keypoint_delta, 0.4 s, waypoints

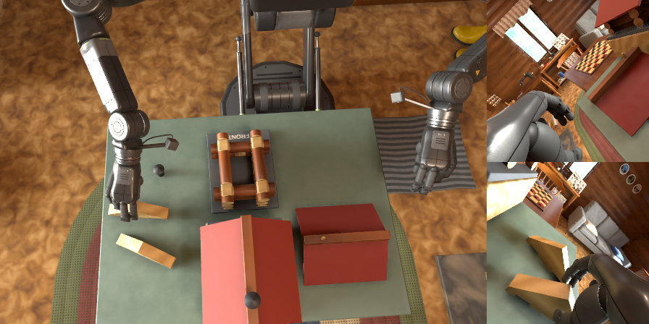R -276 1007 265, -12 97 -23, -7 -24 -97, 42, tips 14 18 124, 24 75 125, 7 75 126, -10 40 66, -21 39 60. L 418 917 308, 2 94 -35, 20 33 92, 42, tips 14 -18 124, 24 -75 125, 6 -75 126, -10 -40 66, -21 -39 60. Base. Camera 1850, 0 93 36, 100 0 0

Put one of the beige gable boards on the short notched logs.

R499506499499499495500501504t501503500i500497500m500497500r500500500l500500500 L500500500499498496501501504t500501500i500501500m500500500r500500500l500500500 B500500500
